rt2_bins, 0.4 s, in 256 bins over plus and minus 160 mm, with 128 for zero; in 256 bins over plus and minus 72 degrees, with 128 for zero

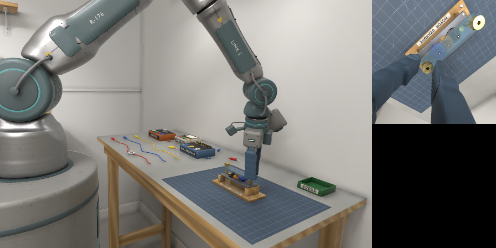R 603 -126 76, 13 11 -99, 82 55 17, 25. Base. Camera 35 -644 344, 52 84 -17, 85 -52 4

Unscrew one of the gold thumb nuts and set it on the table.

0 129 121 128 127 129 50 183 128 128 128
